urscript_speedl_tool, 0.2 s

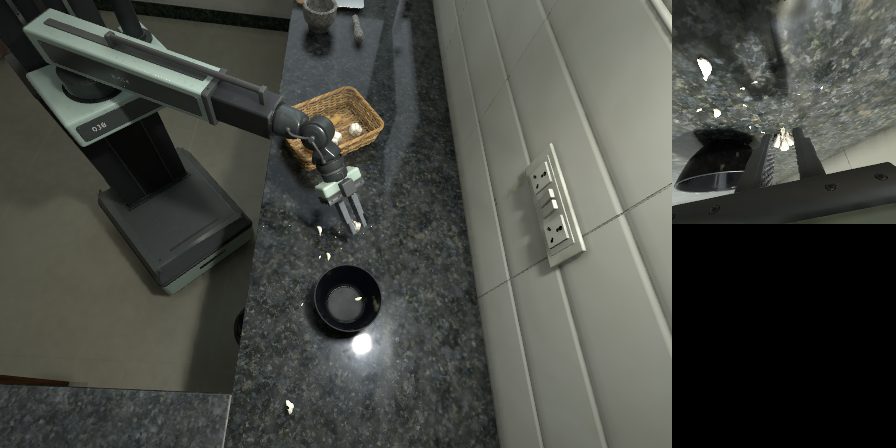R 133 803 413, 44 72 -54, 77 0 63, 24. Camera 1716, 9 88 46, 100 -10 0

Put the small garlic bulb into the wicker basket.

speedl(in_tool([0.095, 0.080, -0.141, 0.14, -0.17, 0.14]), a=5)
rq_move(205)
